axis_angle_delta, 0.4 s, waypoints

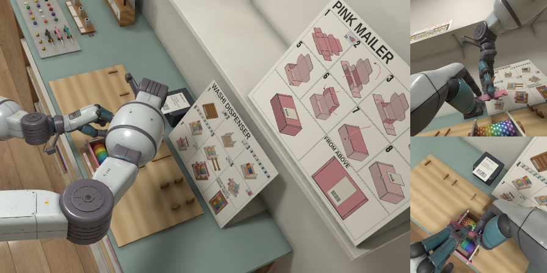R 760 19 151, -64 5 -77, 76 17 -63, 1, tips 22 47 153, 30 68 155, 6 68 154. L 737 57 150, 77 -27 -58, -63 -14 -77, 3, tips 23 -41 153, 25 -73 155, 9 -56 79. Base. Camera 403 -839 1388, 39 48 -79, 88 -45 16

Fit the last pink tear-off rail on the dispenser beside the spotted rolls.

right position: 0.0 0.0 0.0; rotation: -0.71 0.70 0.06 0.1; gripper: 0.0; thumb: 0.2 1.7 -0.6; index: 0.0 -1.1 -0.4; middle: 0.0 -0.5 -0.2
left position: 0.0 0.0 0.0; gripper: 0.7; thumb: 0.0 0.3 0.0; index: 0.0 -0.2 0.0; middle: 0.0 0.0 0.0
base: 0.0 0.0 0.0
